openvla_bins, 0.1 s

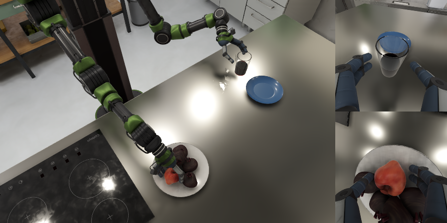R 15 273 1049, 21 77 61, -83 -19 53, 78, tips 0 -48 146, 12 47 147, -12 47 147. L 377 -299 1333, 61 79 1, -74 58 -34, 84, tips 0 51 145, 12 -50 147, -12 -50 147. Camera 1060, -5 -56 -83

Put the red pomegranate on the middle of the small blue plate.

128 128 128 128 128 128 158 128 128 128 128 128 128 128 128 128 124 123 128 128 128 128 171 128 128 128 128 128 128 128 128 128
